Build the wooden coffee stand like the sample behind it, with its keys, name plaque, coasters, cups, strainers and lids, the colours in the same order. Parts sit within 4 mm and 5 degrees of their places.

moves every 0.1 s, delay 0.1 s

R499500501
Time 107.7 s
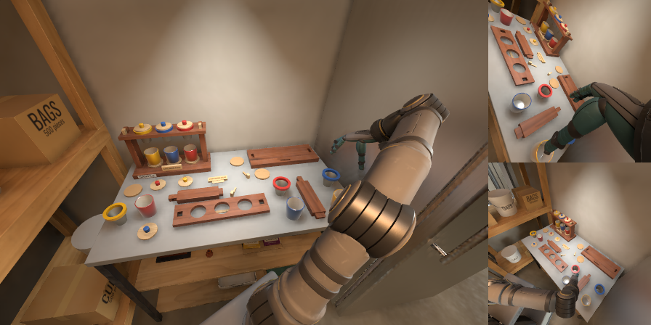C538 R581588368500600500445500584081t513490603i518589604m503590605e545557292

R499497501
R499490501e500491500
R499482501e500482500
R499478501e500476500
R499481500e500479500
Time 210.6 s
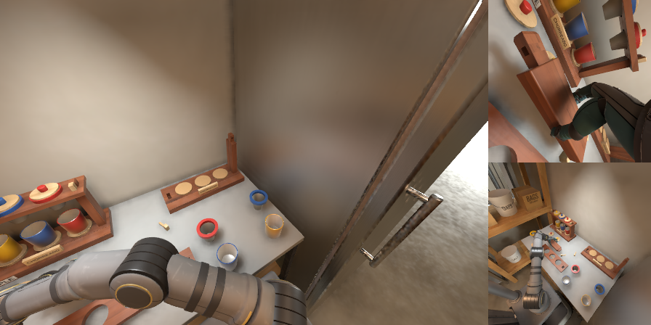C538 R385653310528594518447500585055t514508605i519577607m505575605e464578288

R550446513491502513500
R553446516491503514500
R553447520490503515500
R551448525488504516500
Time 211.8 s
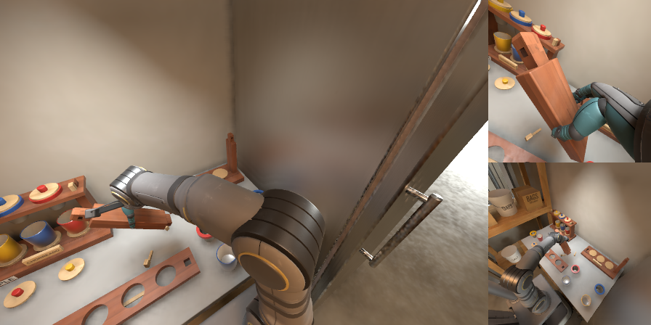C538 R420613336476595481452506588055t512509605i519577607m505575605e509550281

R503491546492499515500
R502495548492499516500
R499498552492499517500
R497502557491499519500
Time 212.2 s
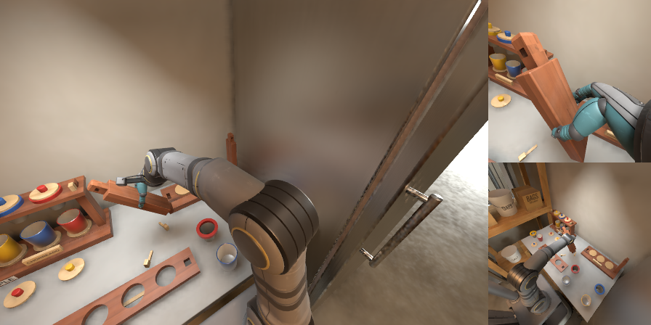C538 R420610351461587472450506587055t512509605i519577607m505575605e507551289

R494507564491498520500
R493513569491498521500
R491518571491498521500
R490524570491499520500
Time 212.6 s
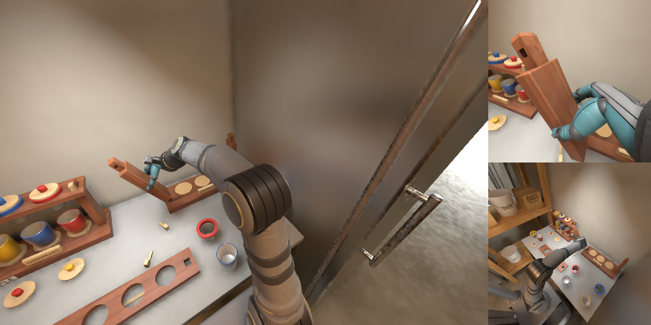C538 R418612371444574462448504585055t512509605i519577607m505575605e502559308

R490530567491500519500
R490537563491500518500
R491544556491500517500
R493550548492500515500
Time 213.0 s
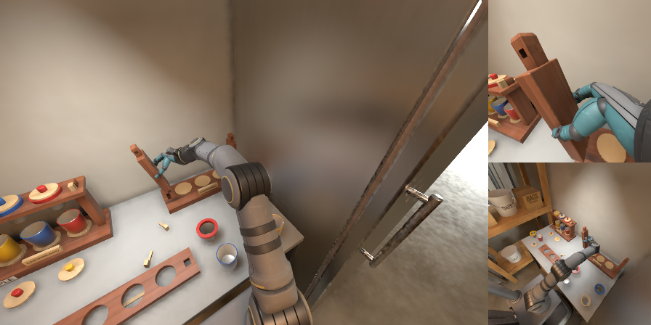C538 R414621392431556455446501584055t512509605i519577607m505575605e499579328

R495548532494500512500
R498542518495500508500
R499527507497501505500t504533492i500492501
R500514502
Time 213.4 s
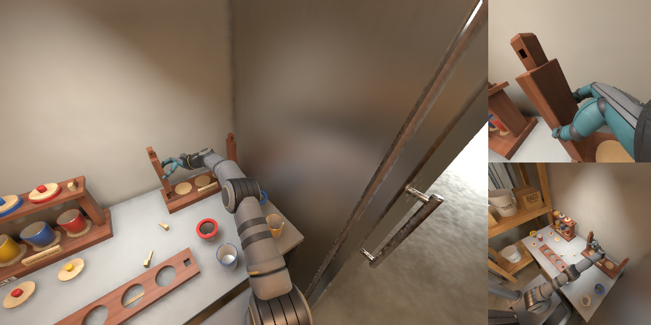C539 R412637399425544450445500583055t511509605i519577607m505575605e497599334

hold
hold
hold
hold
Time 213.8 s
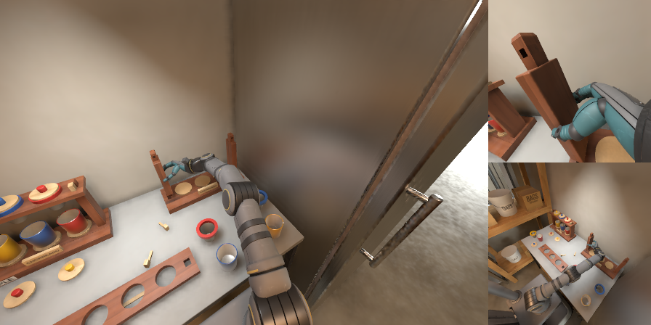C538 R412638403423542452447500585055t512509605i520578607m505575605e497599337

hold
hold
R500498499
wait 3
R496500495504499498500
R491502491509499495500
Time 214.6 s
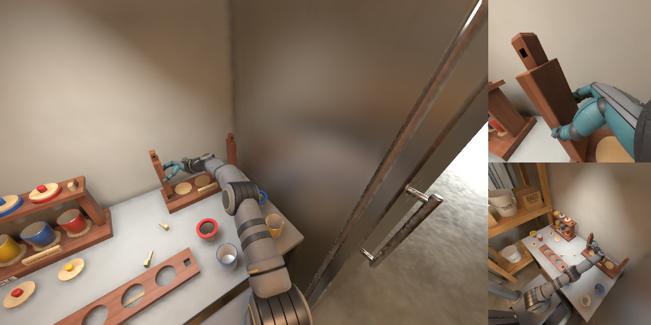C538 R412638402424542452447500585055t512509605i520578607m505575605e497598336

R487503487512498493500
R487503486512498492500
R491501490509499494500
hold
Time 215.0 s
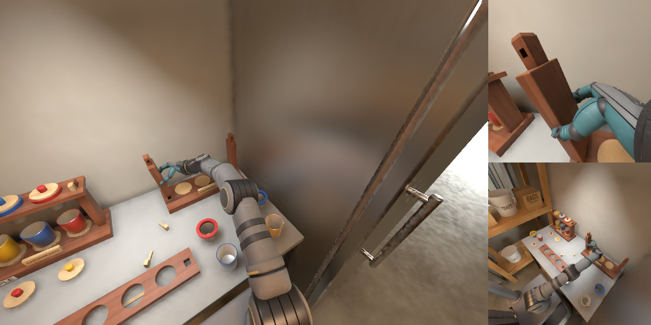C538 R408640399428554456445494583055t512509605i520578607m505575605e496593334

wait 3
R501499500
hold
hold
R501500500
R501502500
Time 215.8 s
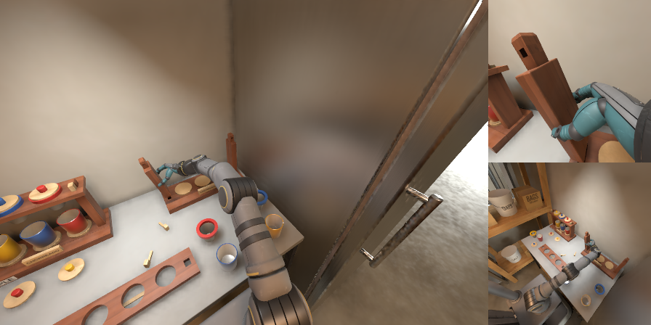C538 R408640398429556458445493583055t512509605i520578607m505575605e496592334

R501504499
R501503497
R501502497
R502502499498500501500
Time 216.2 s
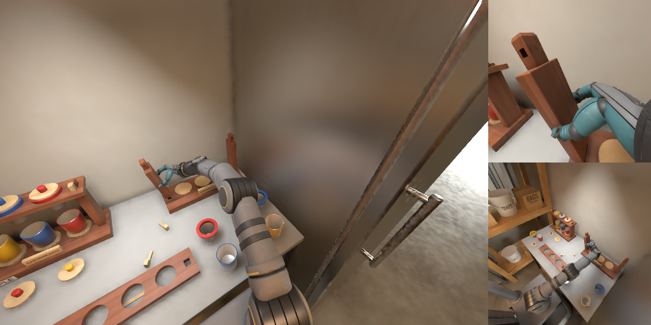C539 R407642395429556457444493582055t512509605i520578607m505575605e496593332

R502502501
R502502502497500501500
R501501501t503534491i499493501m500480497
hold
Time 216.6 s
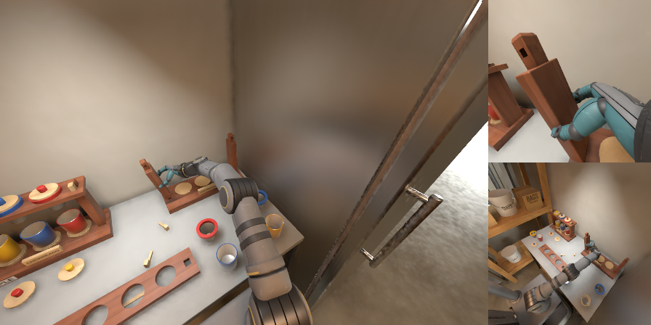C538 R408642398428554456445495583055t513509605i520578607m505575605e496594335

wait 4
R501499500
R502499502499500502500
R504500504497499504500
R505500506495499506500
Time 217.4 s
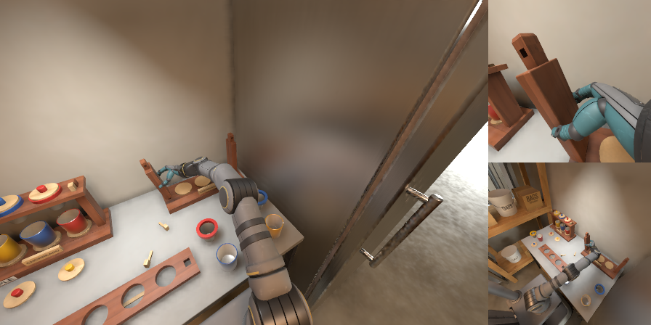C538 R409642398428554456445495583056t513509605i519579607m505575605e496595335

R505501507494499506500
R505501507494500506500
R505501507495500505500
R505501507495500505500
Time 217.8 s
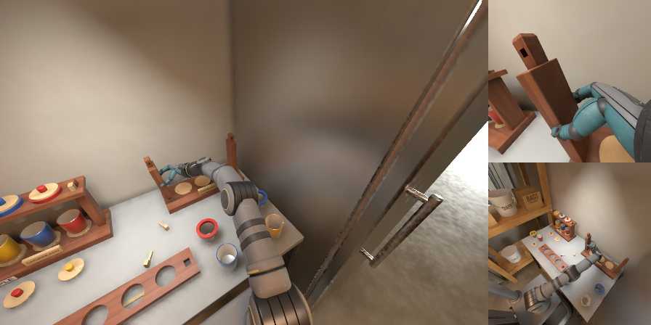C538 R410643400425546452444496583056t513509605i519579607m505575605e497600337

R505501506495500504500
R504503505496500503500
R502505503497500502500
R501506502
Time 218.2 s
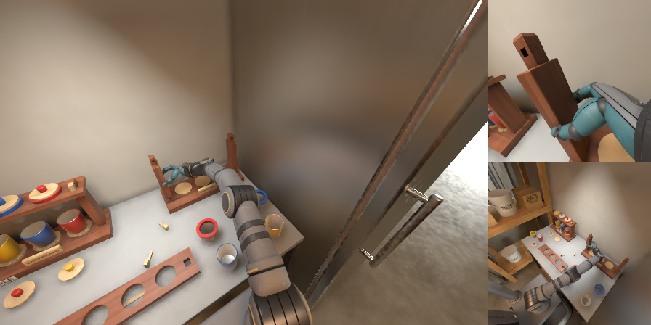C538 R411643402424540450444498583056t514509605i519579607m505575605e496604338

R501507502499500501500
R501507502499500501500
R501506502t501533492i501492501
R501504501
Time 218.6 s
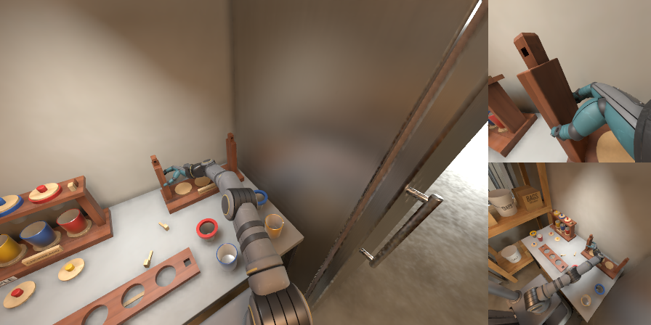C538 R411646402423539449444499583056t514509605i519579607m505575605e496608338

hold
hold
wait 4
R500499500t499533492m499479497
hold
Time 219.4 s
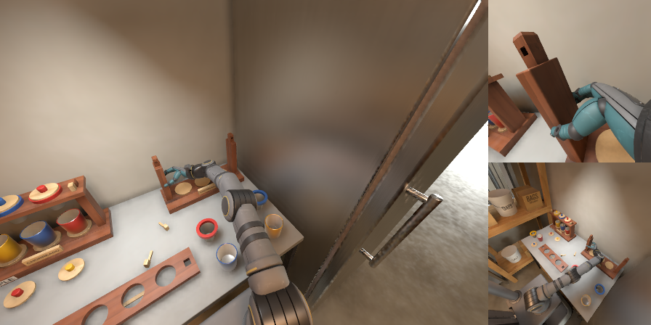C538 R411646403423539449444499583055t515509605i520578607m506575605e496608338

hold
R500500501
R500499500
hold
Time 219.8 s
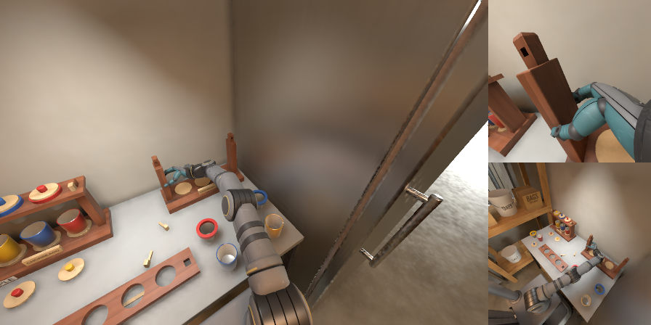C538 R411646402423539449444499583055t514509605i520578607m505575606e496608338

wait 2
R500500500t499528494i500494501m500482498
Rt499512499i500498501m500492500
Rt500499500i500501500m500501500
Rt500499500
Rt500499500i500501500m500502500
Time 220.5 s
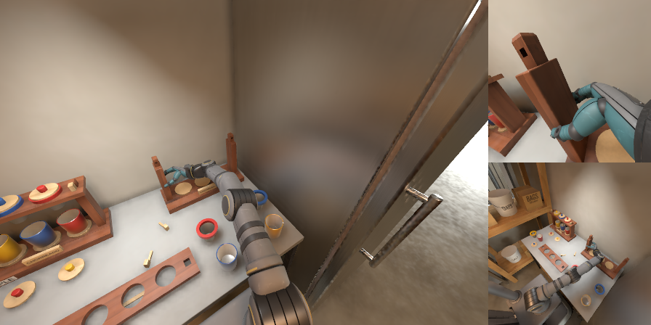C538 R411646402423539449444499583059t513506605i520580607m505576606e496607338

Rt500499500i500501500m500502500
Rt500497500i500502500m500505500
Rt500487499i500505499m500509500
Ri500507498m500507500
Rt499492499i500508497m500503499
